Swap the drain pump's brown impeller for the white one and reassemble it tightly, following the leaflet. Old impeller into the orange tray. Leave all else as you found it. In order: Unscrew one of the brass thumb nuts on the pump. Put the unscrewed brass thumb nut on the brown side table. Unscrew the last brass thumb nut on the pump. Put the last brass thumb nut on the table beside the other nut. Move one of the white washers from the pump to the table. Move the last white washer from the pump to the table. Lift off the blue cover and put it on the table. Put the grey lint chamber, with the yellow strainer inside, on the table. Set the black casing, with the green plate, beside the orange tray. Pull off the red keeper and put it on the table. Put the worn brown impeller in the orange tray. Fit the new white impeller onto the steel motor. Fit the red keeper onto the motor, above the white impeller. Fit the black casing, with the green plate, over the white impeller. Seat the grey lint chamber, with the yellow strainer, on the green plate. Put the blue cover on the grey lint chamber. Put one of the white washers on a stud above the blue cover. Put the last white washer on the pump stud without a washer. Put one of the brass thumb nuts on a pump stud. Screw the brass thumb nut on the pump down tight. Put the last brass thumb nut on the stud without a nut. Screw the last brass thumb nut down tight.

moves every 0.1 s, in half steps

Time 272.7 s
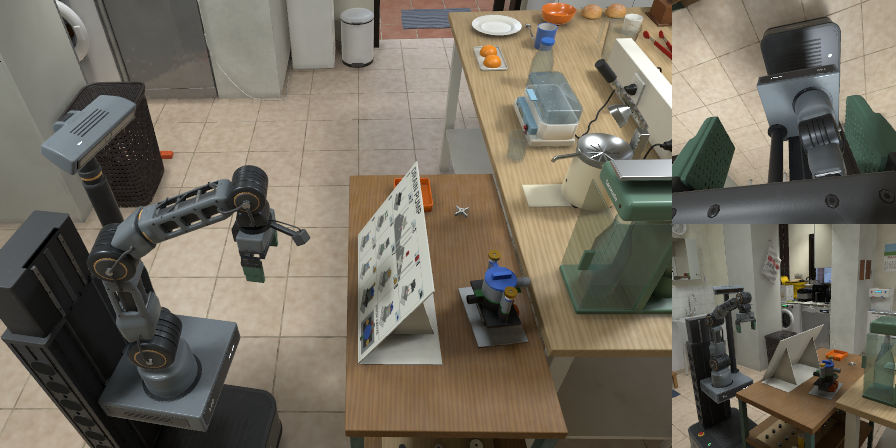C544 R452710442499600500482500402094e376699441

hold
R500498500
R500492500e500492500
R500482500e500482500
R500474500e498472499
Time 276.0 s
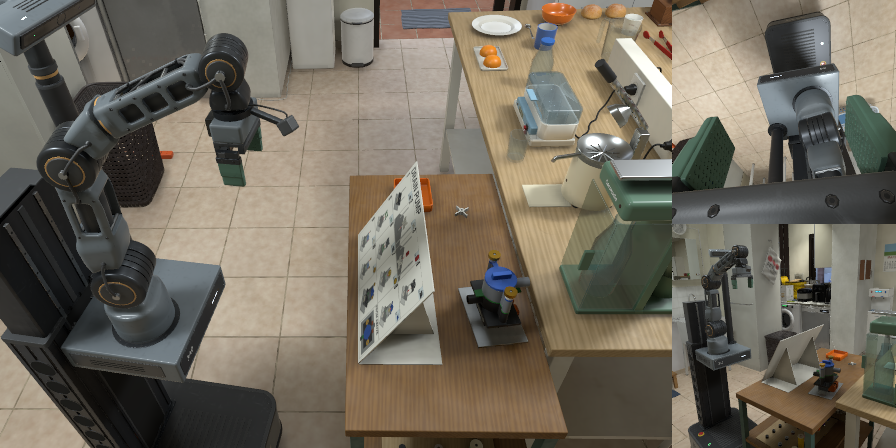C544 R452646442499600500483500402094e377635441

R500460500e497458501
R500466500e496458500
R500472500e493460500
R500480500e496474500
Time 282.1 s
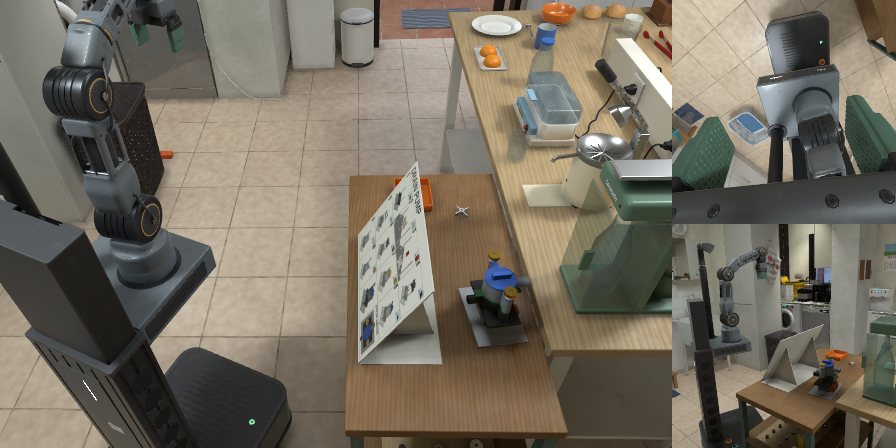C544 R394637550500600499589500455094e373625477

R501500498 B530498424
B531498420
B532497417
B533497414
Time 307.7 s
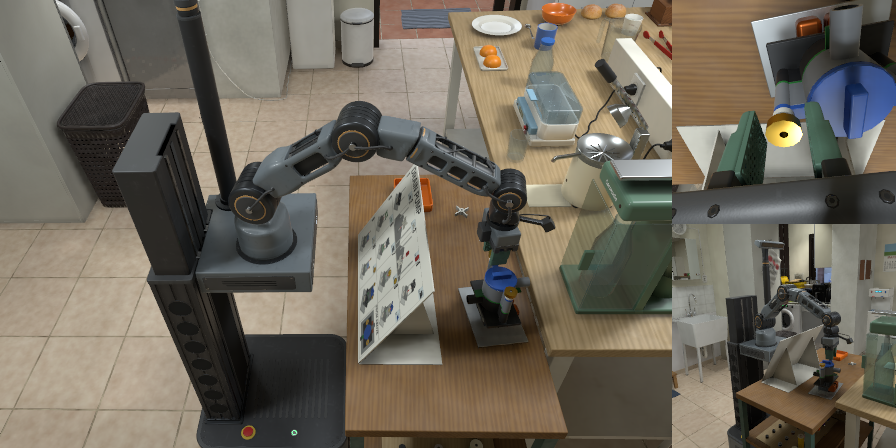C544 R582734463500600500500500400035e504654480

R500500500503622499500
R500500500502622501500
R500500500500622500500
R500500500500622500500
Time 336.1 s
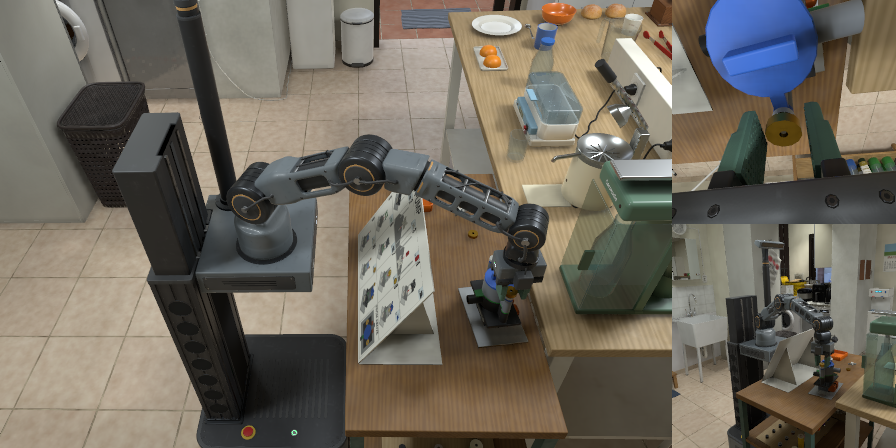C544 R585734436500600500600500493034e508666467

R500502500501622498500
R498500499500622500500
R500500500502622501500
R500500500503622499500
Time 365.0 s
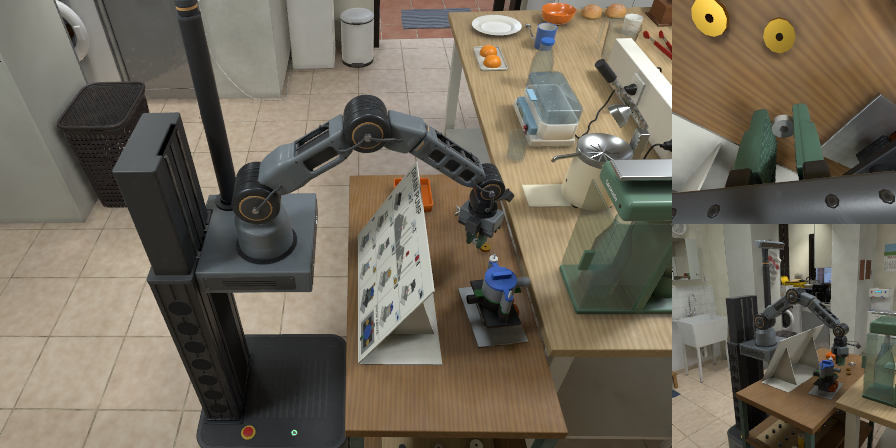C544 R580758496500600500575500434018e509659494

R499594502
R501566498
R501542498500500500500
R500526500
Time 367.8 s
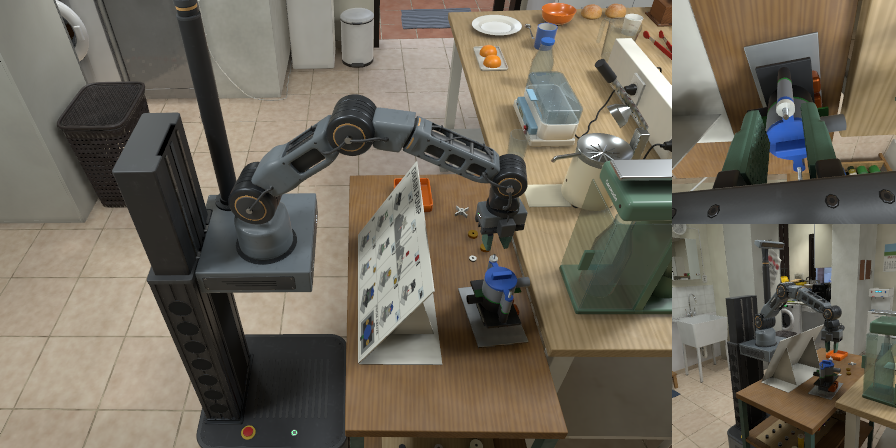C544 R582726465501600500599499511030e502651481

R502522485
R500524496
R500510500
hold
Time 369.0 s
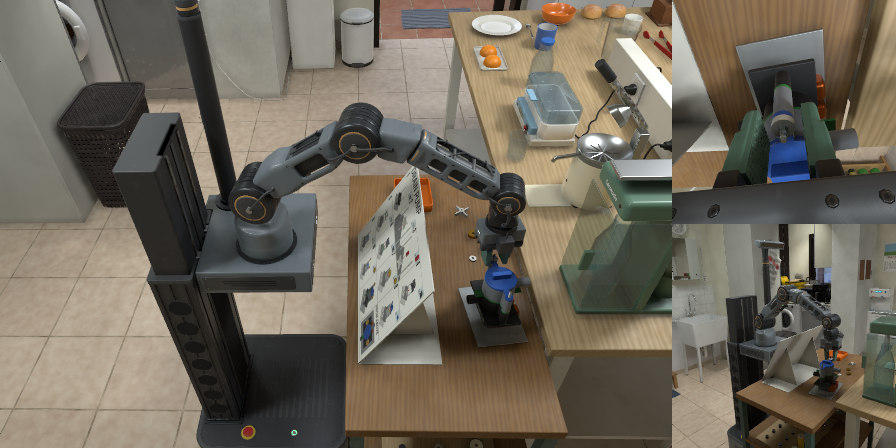C544 R582736463500600500599500511030e504655480

R500500500500500500470
hold
hold
hold
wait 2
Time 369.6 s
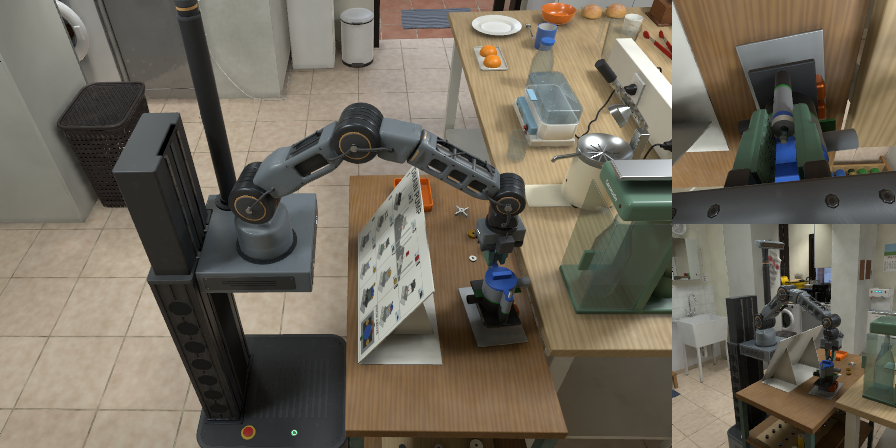C544 R582737463500600500599500511018e504655480

hold
hold
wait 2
R500476500
R500454500
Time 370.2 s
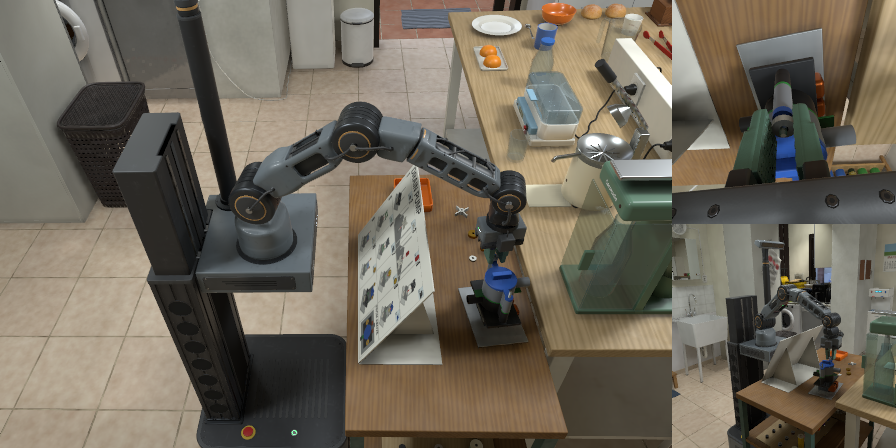C544 R582733463500600500599500511018e504654480

R499440502500502500500
R499446502500506500500
R504470509500518500500
R507506519502536501500
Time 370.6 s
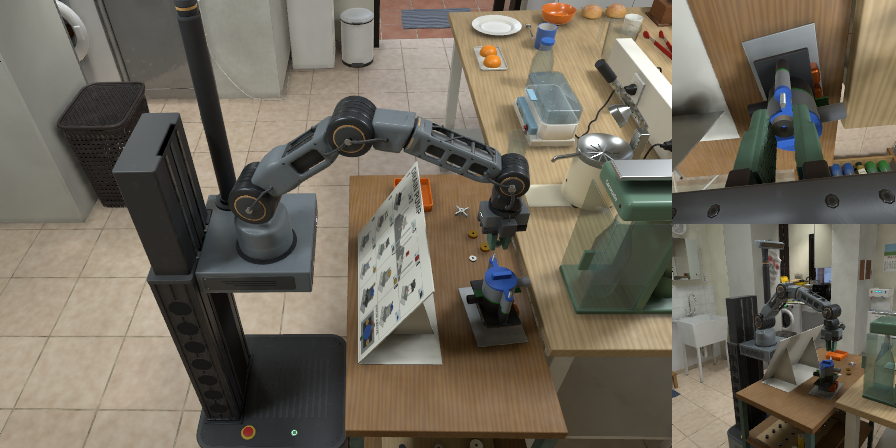C544 R582725465501600500600499502018e502651480

R515546533502564501500
R518574542502586501500
R521590549500600500500
R522592552501606498500
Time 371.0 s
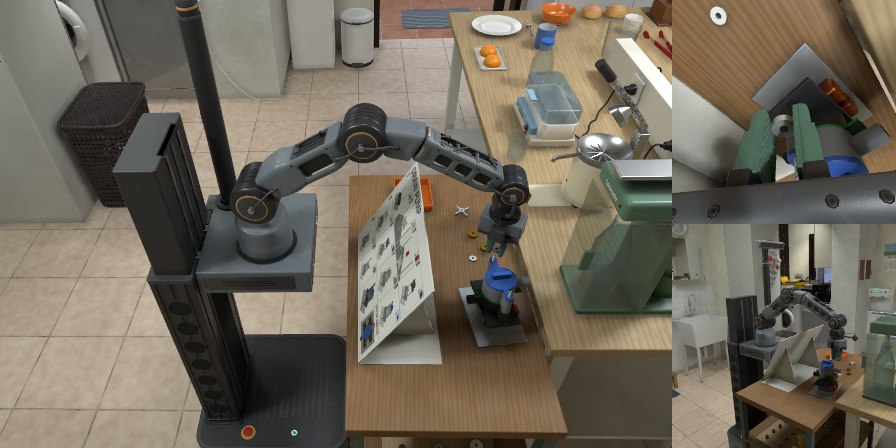C544 R586741474500600500581500441018e507658483

R523594554501608498500
R524592553501608498500
R522592552501606498500
R520588548503598499500
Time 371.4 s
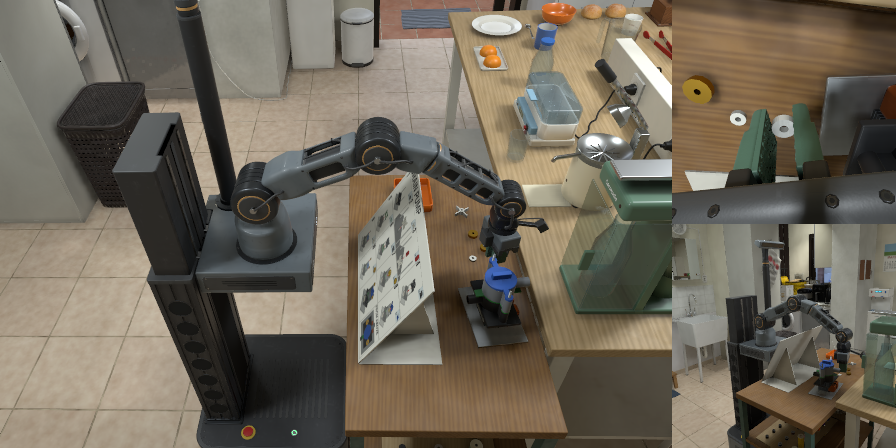C544 R591760485500600500517500401018e515669488

R513574532503568499500
R508558517500536500500
R501538506500514500500
R501524503
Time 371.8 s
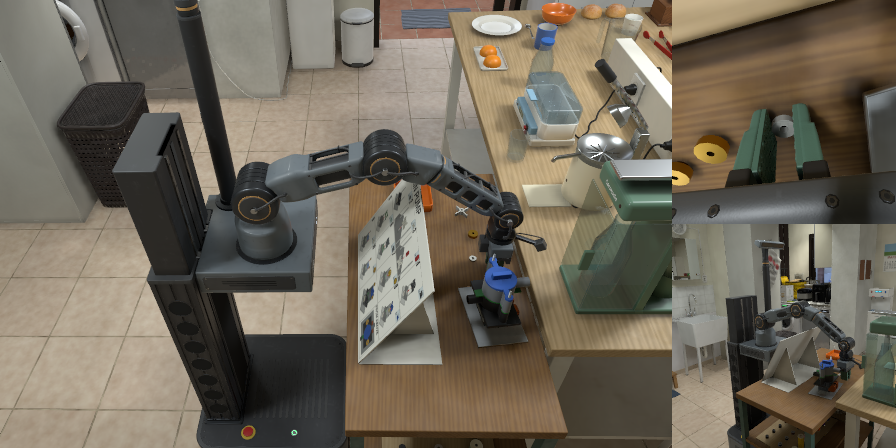C544 R592771488500600500492500400018e519679490

R500512500
hold
hold
R500500500
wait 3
R500500500500500500512
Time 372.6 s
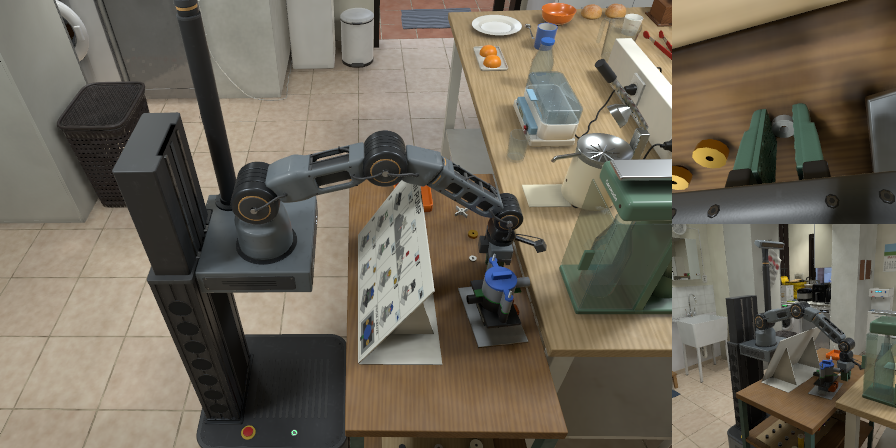C544 R592772488500600500492500400018e519679490

hold
hold
hold
hold
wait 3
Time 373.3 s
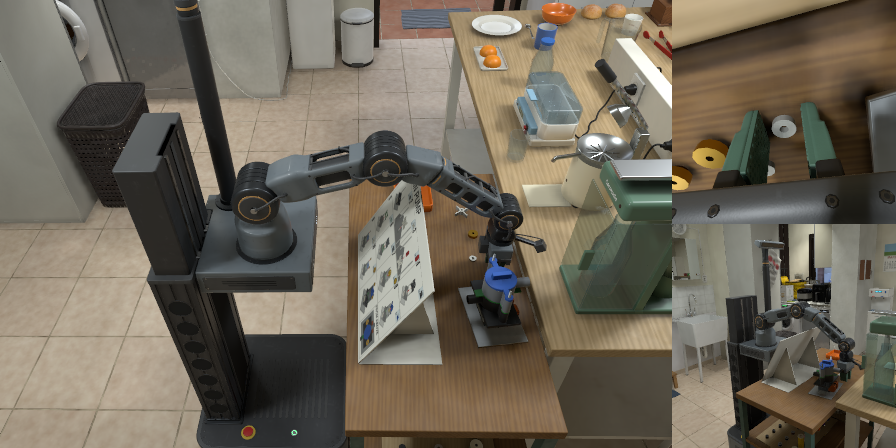C544 R592772488500600500492500400030e519679490

R499472497500498500496
R499442494500496500500
R502408482500494500500
R503392469500492500500
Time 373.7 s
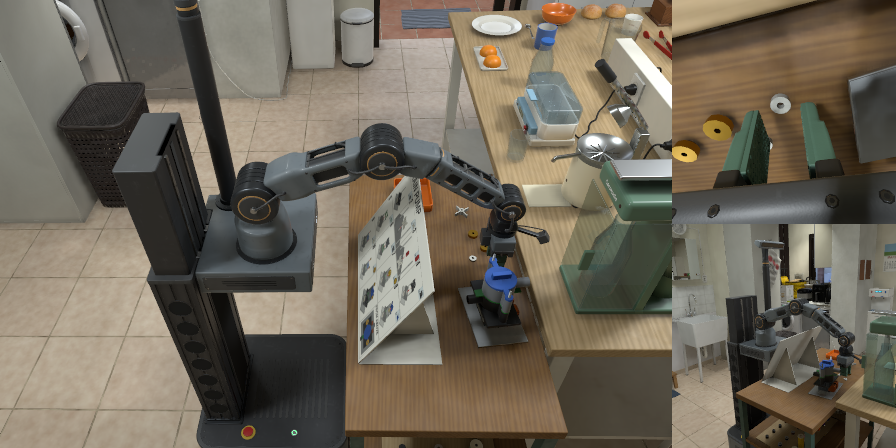C544 R592761487500600500495500400026e516673490

R505392451500492500500
R506404438500492500500
R506412426500492500500
R502414417499492502500
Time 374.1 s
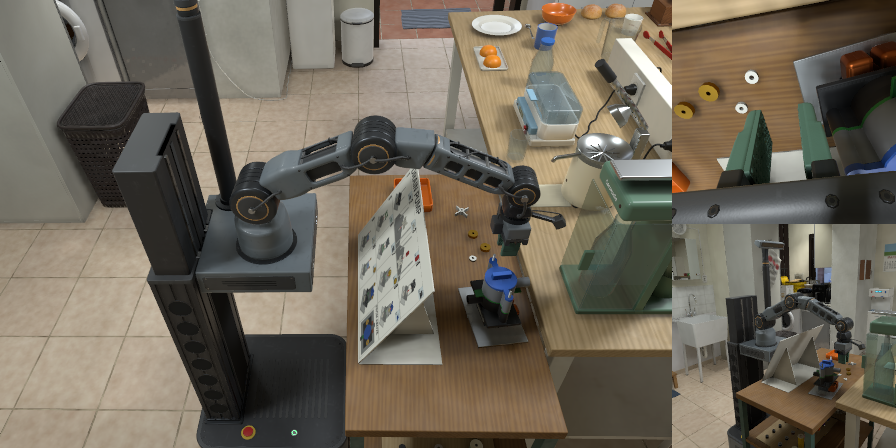C544 R594740474501600500501500400026e512666484

R490420407499490502500
R476428402500490500500
R460454414500492500500
R450482433500492500500
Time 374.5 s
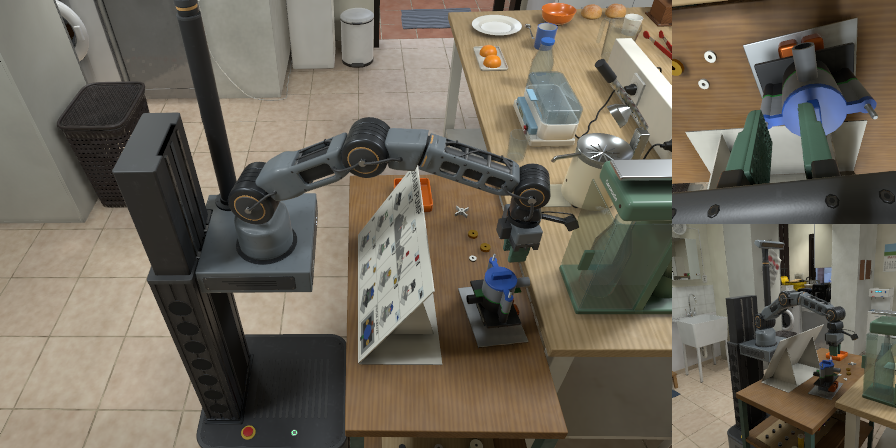C544 R589725455500600501508500400026e508661476

R462512460
R479530480499496502500
R493526493
R498510499
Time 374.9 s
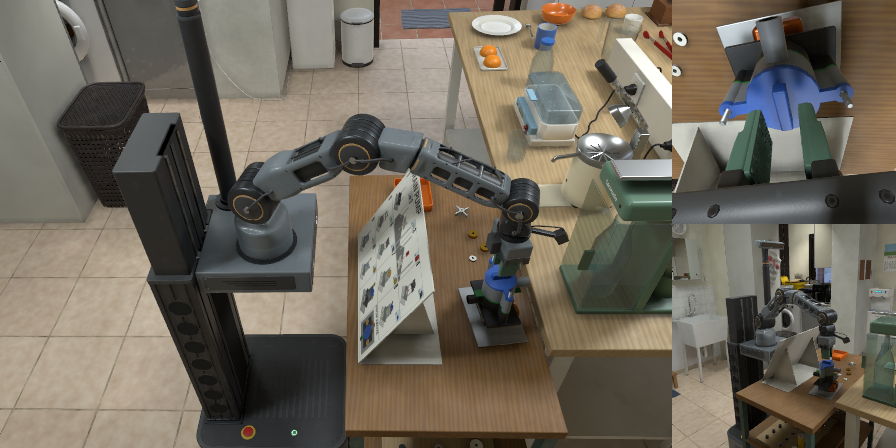C544 R584729449500600500511500401026e505658473

hold
hold
R502516501
R499530502
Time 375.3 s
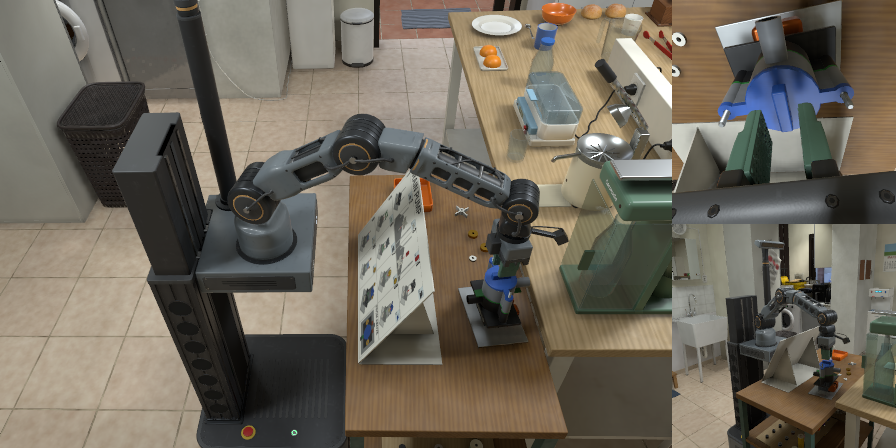C544 R584730449500600500511500401026e505658473

R499536502
R500528500
R500516500
R500506500
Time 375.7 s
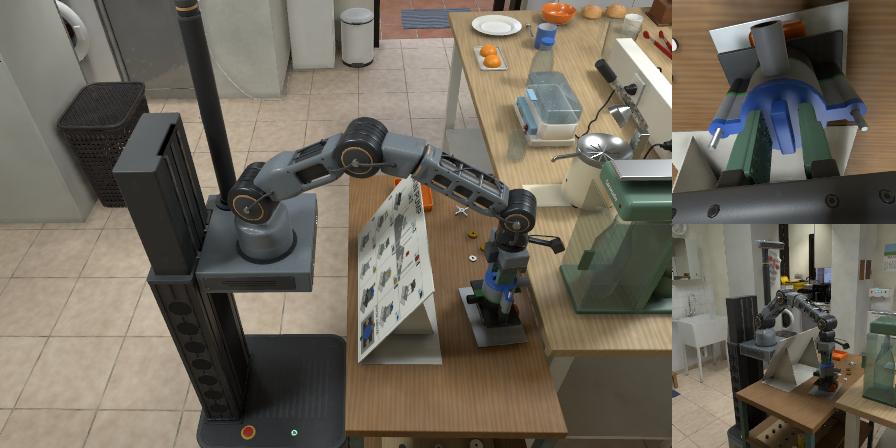C544 R583736449500600500511500401026e506660473

hold
R500500500500500500474
hold
hold
hold
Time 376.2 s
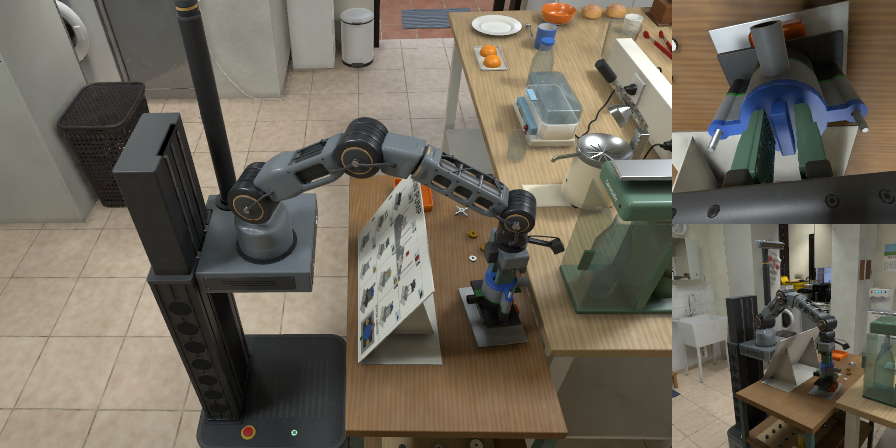C544 R583736449500600500511500401016e506660473

hold
hold
hold
hold
R500476500
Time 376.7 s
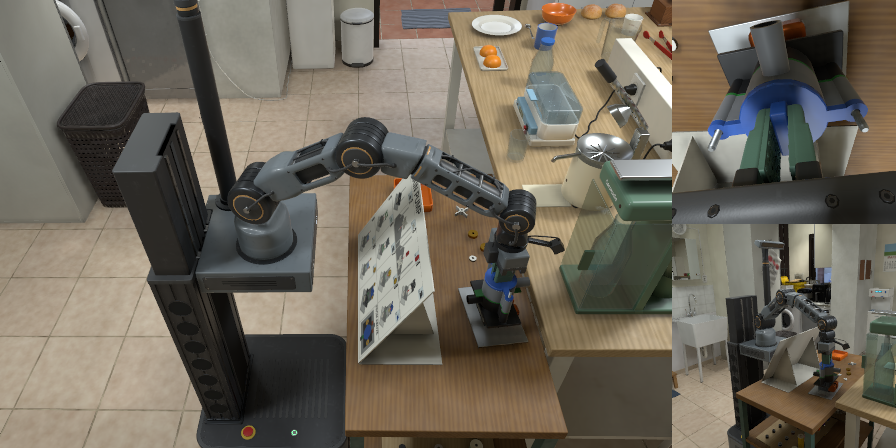C544 R583736449499600500511500401011e506660473

R500450500
R499432502498502499500
R497434505500504500500
R497458520500512500500
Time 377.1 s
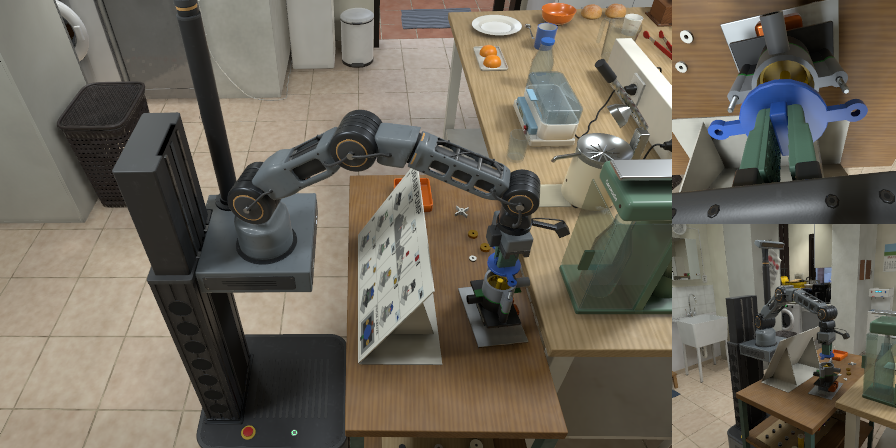C544 R583723450500600500508500400011e504656474

R499486539500520500500
R498514572500530500500
R495530598502536501500
R493542613503538499500
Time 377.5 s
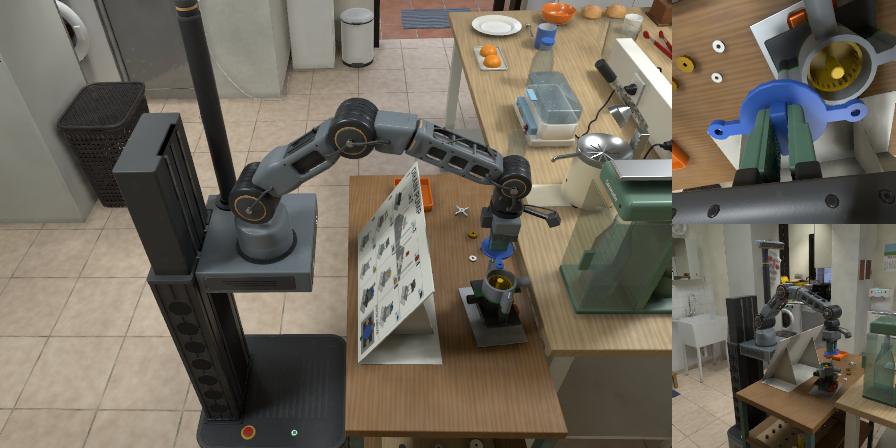C544 R582727467500600500486500401011e502652480

R494544616501540498500
R491544617500540500500
R492542615502540501500
R492544618503536499500
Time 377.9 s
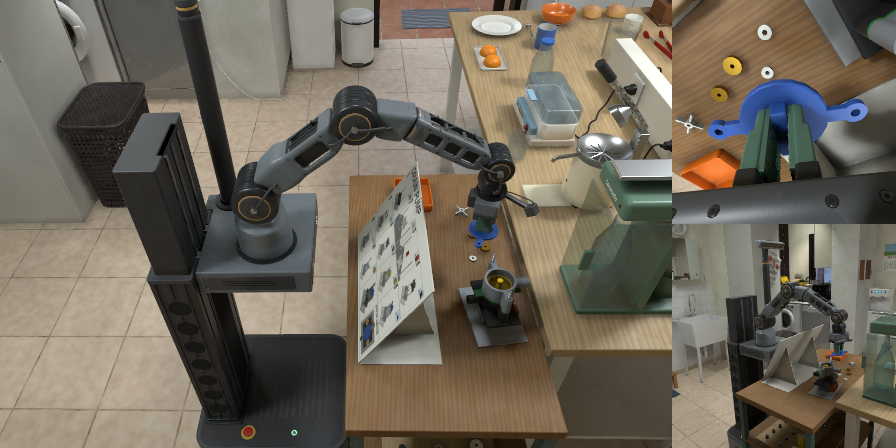C544 R581736491500600500458500409011e503651491

R492544618501532498500
R492544618500526500500
R492544618502522501500
R494544616502514501500
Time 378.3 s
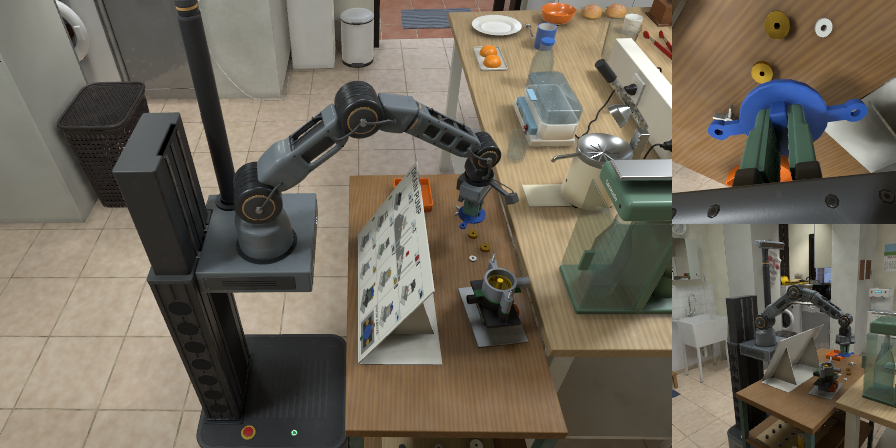C544 R579745516500600500442499419011e505655502

R494544616501510498500
R494544616
R492542618
R492544618502500501500
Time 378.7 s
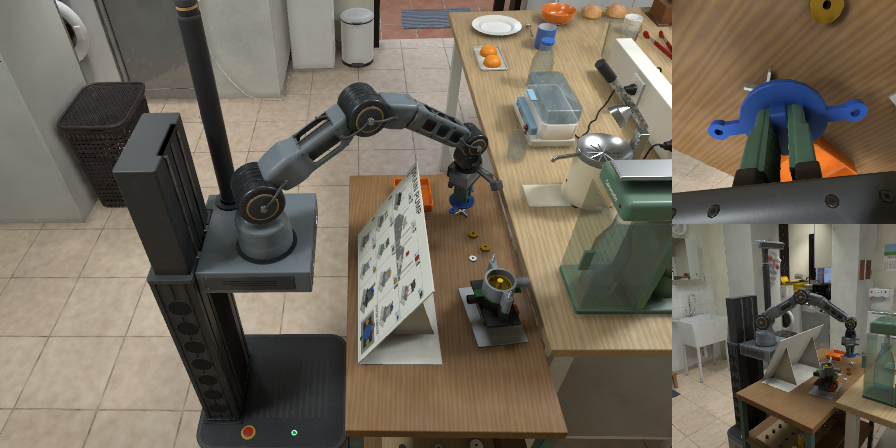C544 R578755541500600499440500420011e507662514

R494544616
R493542609
R494540600
R496540571
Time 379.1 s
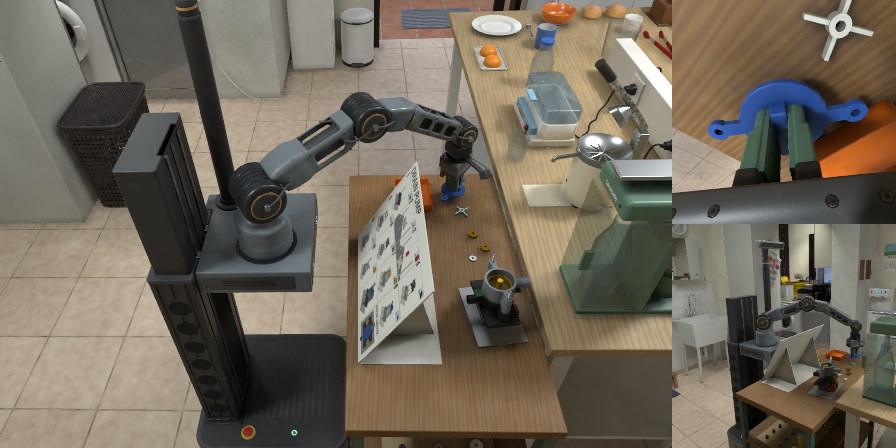C544 R576764563500600499439499420011e509675526

R498540537
R500534512
R501526503
R502512501
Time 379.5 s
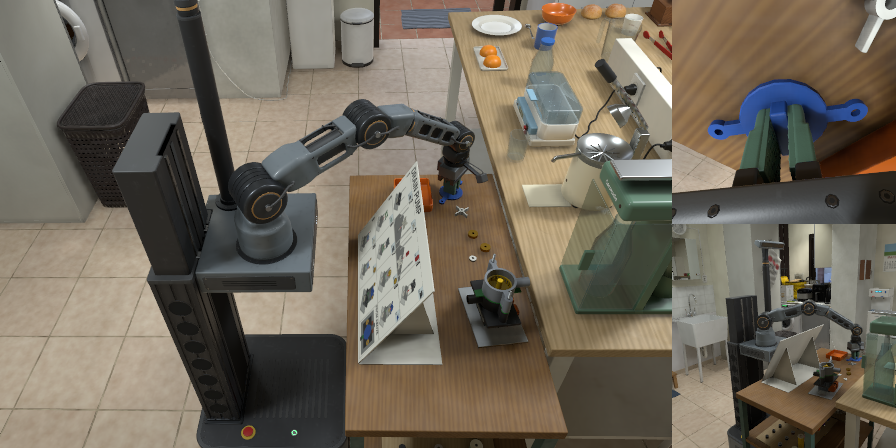C544 R576770566500600500439500420011e510682529

hold
hold
R500504500500500500515
hold
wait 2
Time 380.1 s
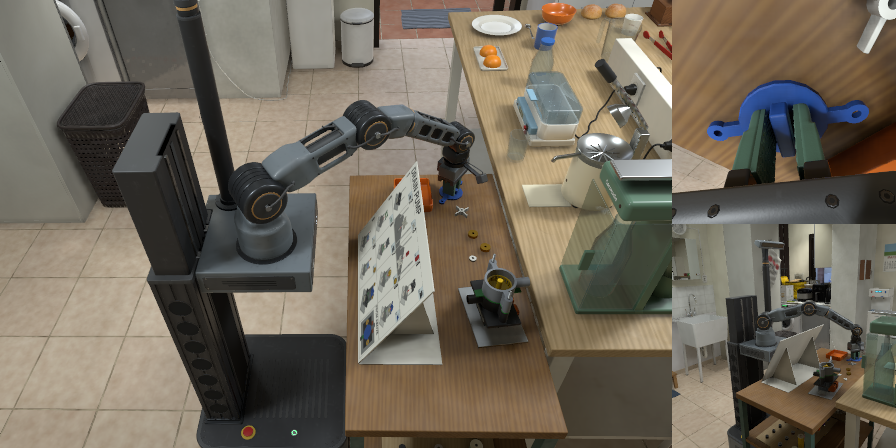C544 R576771566500600500439499420019e510683529

hold
hold
hold
hold
R501474498501500498540
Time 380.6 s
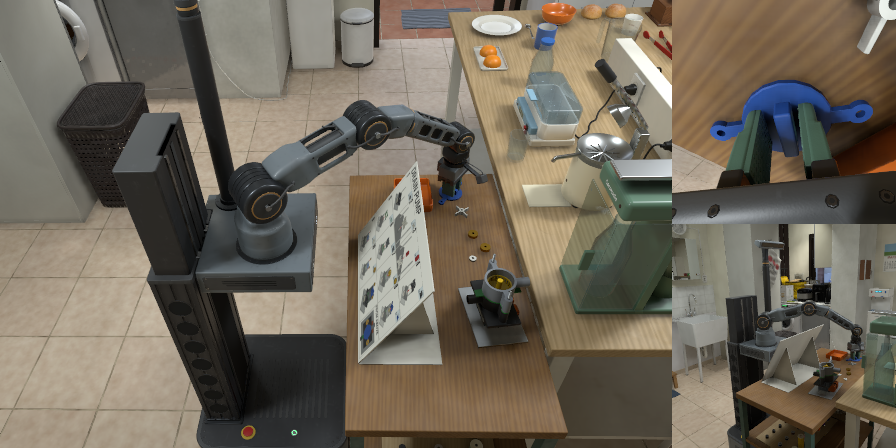C544 R576771566500600500439500420026e510683529

R499452494500500500540
R501442475500500500540
R503452450500500500540
R506454419500500500540
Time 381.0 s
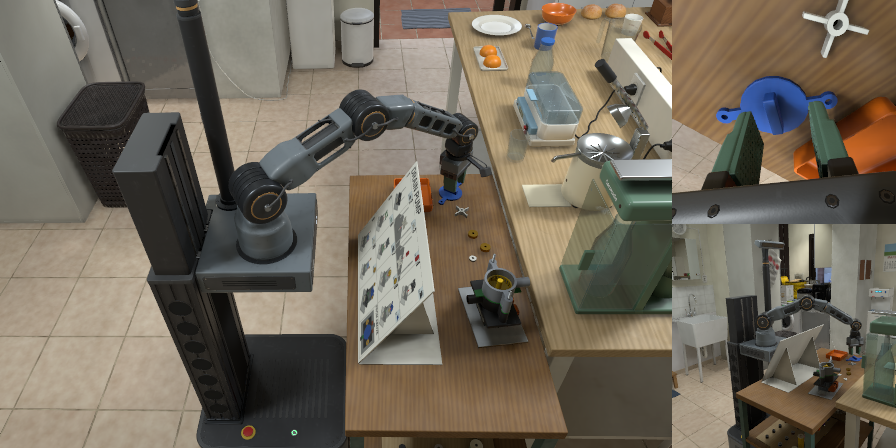C544 R577760559500600500440500420045e508673526

R506454395500498500540
R508454382500498500538
R508454382
R508454382
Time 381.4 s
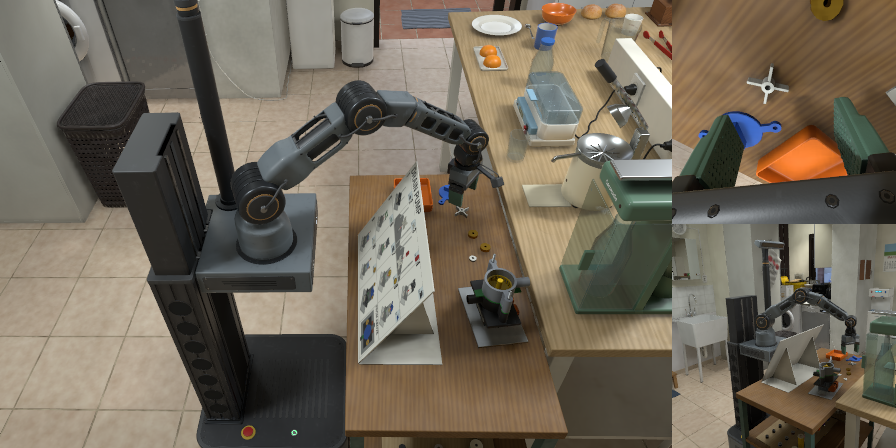C544 R578751538501600501440501420077e506661514

R508454382
R508456382
R508456382
R508456382
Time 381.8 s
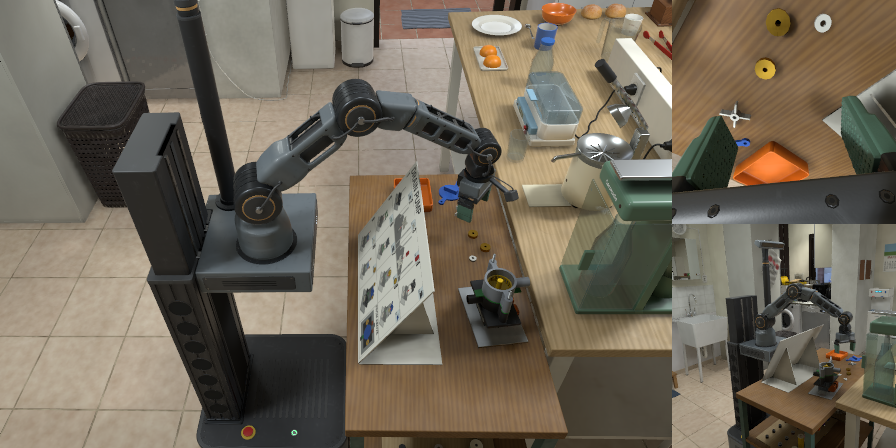C544 R580740510500600501440501420088e504653501

R506454381
R508454382497498501500
R508456382
R508458382
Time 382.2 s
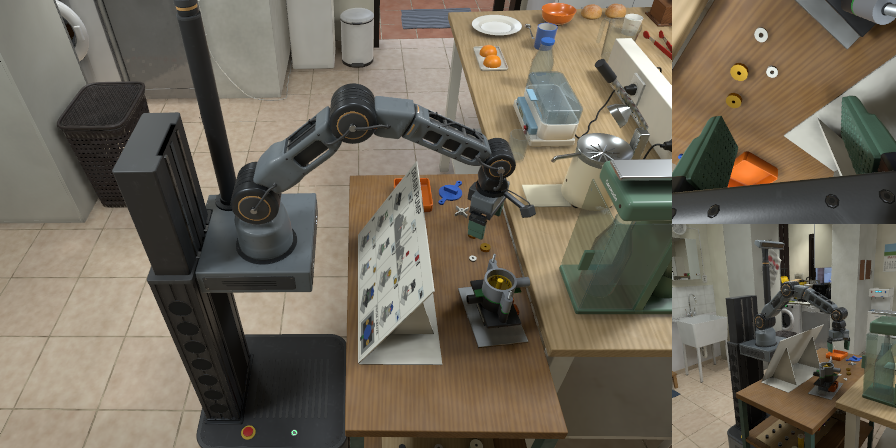C544 R581732488500600500441500419088e502650491

R508462382
R507470379
R507478379
R507488391
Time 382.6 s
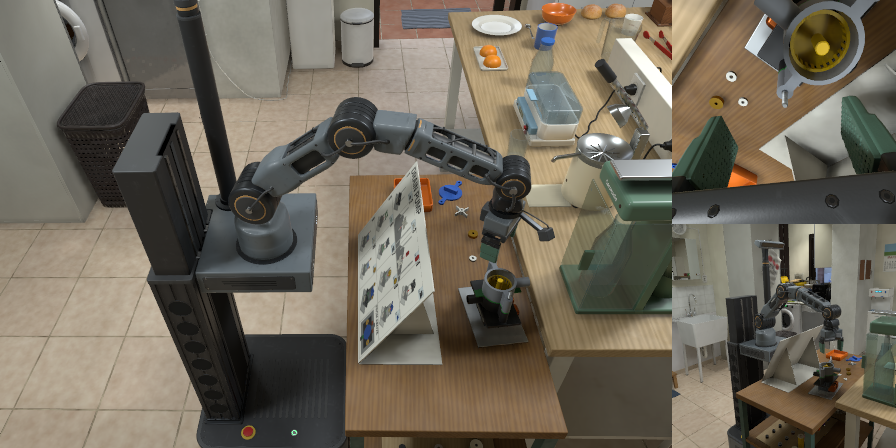C544 R583725460500600500441500419088e502652480

R507500410
R505520442
R504532472
R501526491
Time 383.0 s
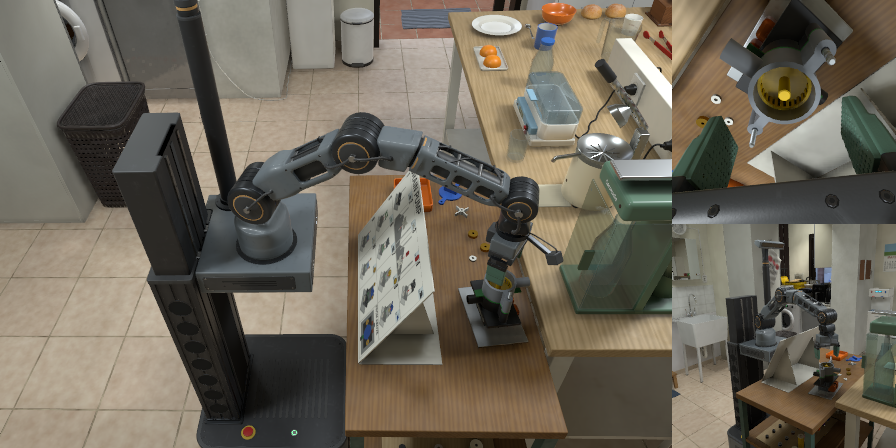C544 R583729449500600500441500419088e505657474

R498508499500498500500
hold
R500500500
R502504501
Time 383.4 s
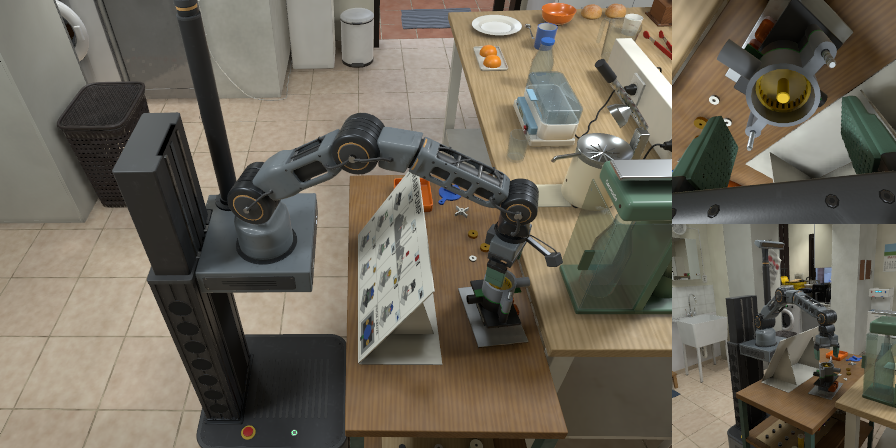C544 R583729449500600500442500419088e505657473

R502520501
R502536501
R500546500
R500546500
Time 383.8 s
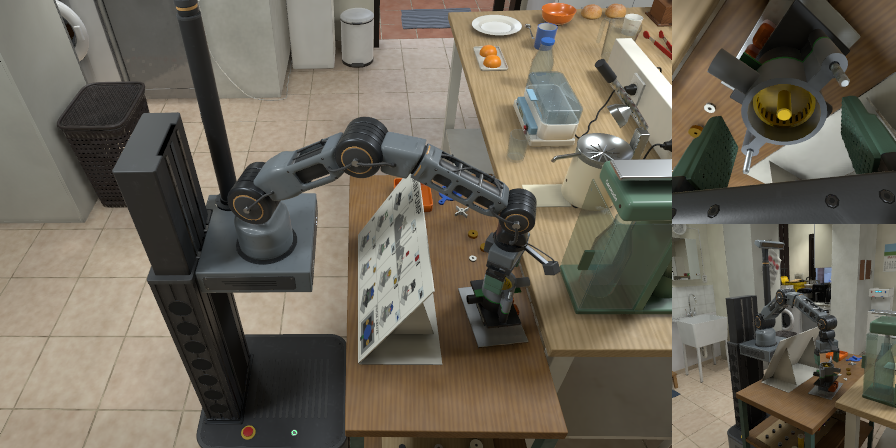C544 R583737449500600500442500419088e506659473

R500538500
R500530500
R500516500
R500506500
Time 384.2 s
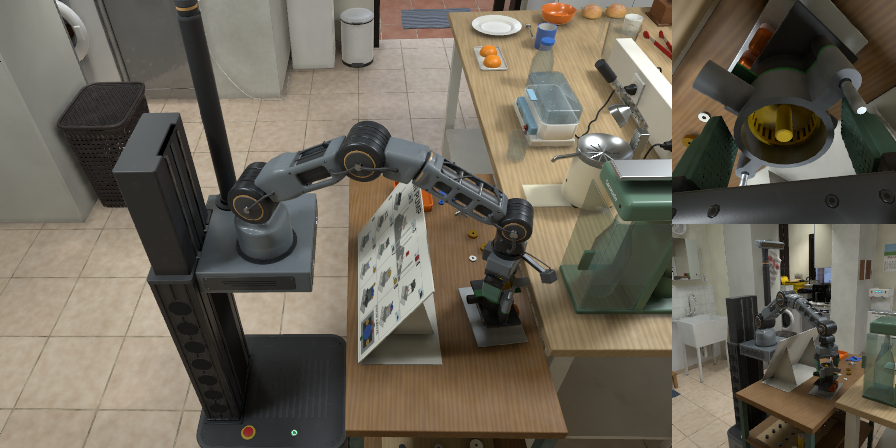C544 R583742449500600500442500419088e507661473

hold
R500500500500502500460
R500500500500502500460
R500500500500500500460
hold
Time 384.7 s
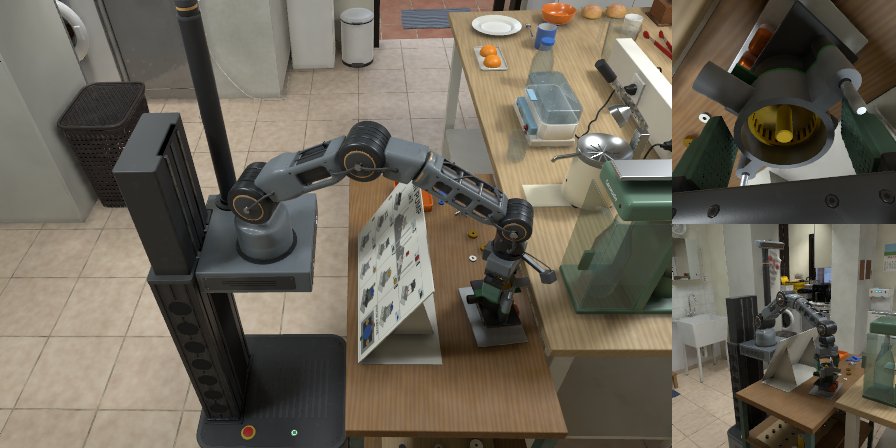C544 R583742449500600500441500419084e507662473

R500500500500500500460
R500500500500500500460
R500500500500500500490
R500500500500500500490
R500500500500500500490
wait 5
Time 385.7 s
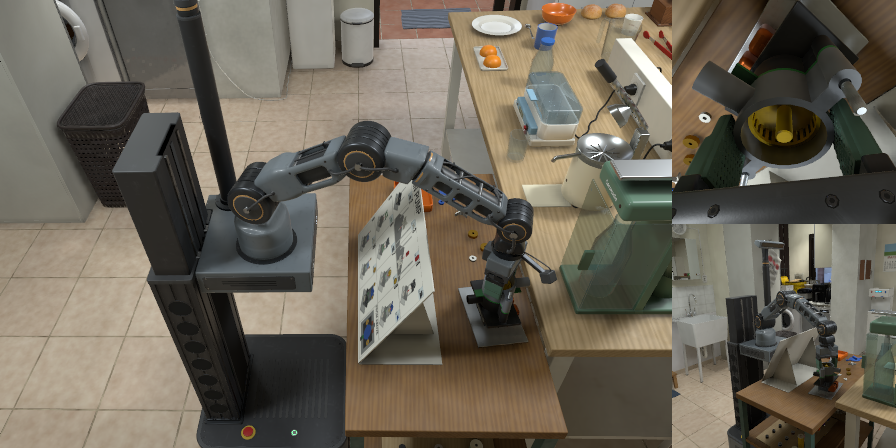C544 R583742449500600500441500419071e507661473

R500474500
R500448500
R500430500
R497428501
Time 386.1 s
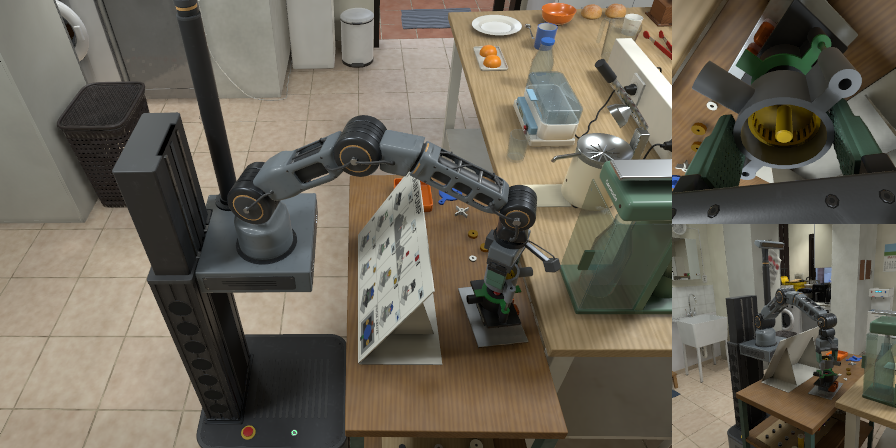C544 R583734449500600500441500419071e506659473

R500426500
R498428499
R498432496500498500500
R494440487500494500500
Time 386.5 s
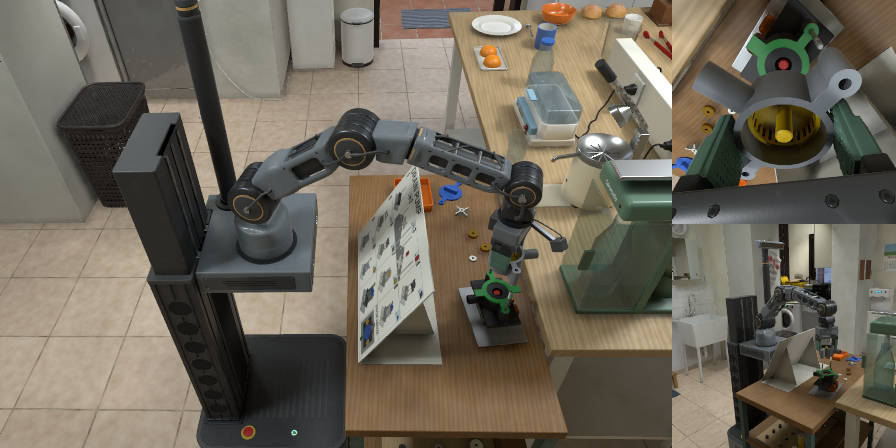C544 R583717449500600500442500418071e503655474

R487462461500482500500
R475486430500470500500
R465504401499458502500
R460506386497452501500
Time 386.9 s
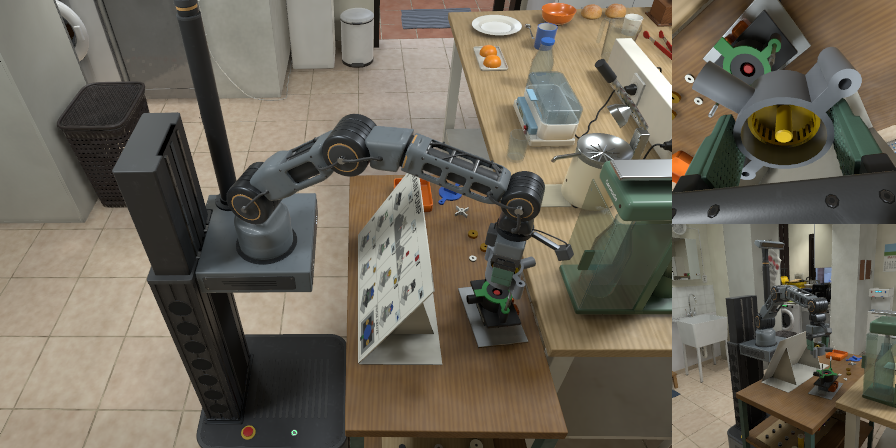C544 R577714433500600500464500407071e501654468

R458506382498450499500
R456506381498448499500
R456510381497446501500
R453514383499444502500
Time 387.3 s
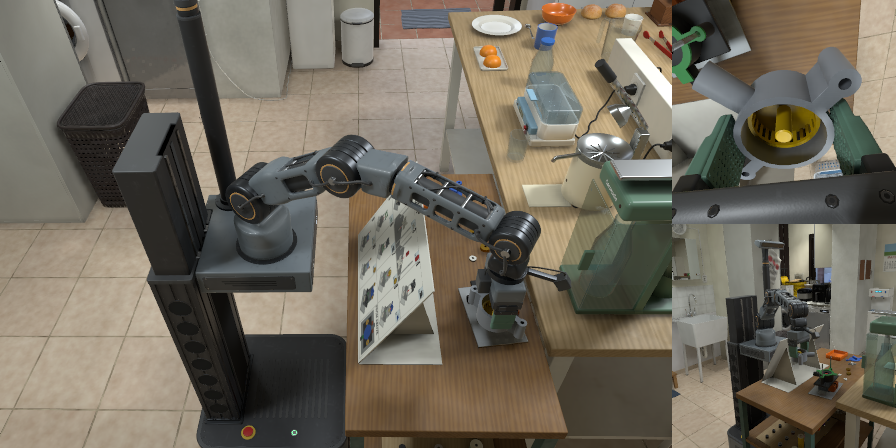C544 R568716407500600500502500400071e498659457

R445524392499442502500
R434538405497438501500
R422556428497434501500
R415570452500434500500
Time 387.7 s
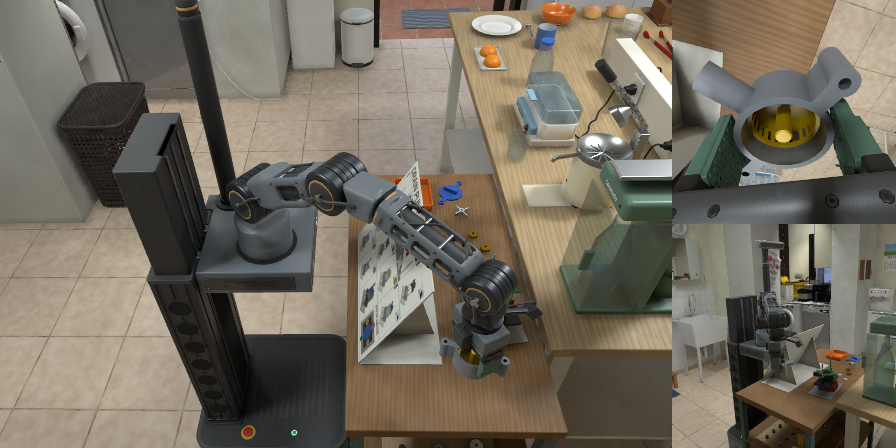C544 R553726389500600500546500411071e493662447

R412580478500440500500
R411588499499444502500
R413590512499446502500
R415588515500446500500
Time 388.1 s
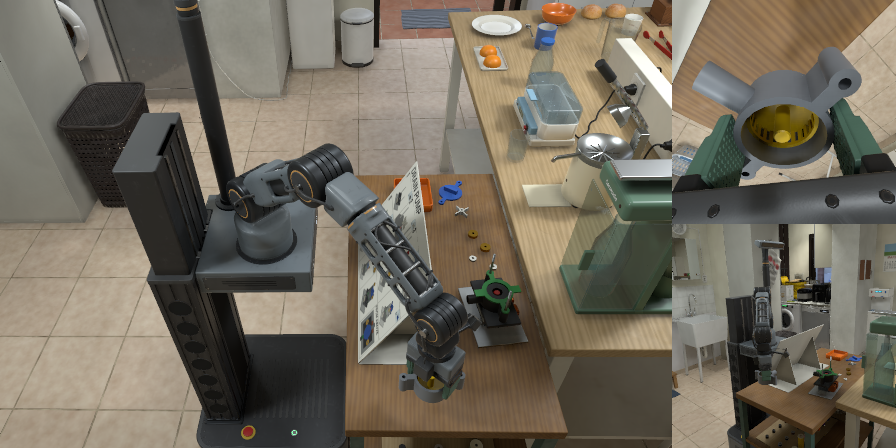C544 R535745389500600500578500438071e485655446

R414588513500448500500
R420586511499452502500
R444574510499466502500
R470560507500480500500
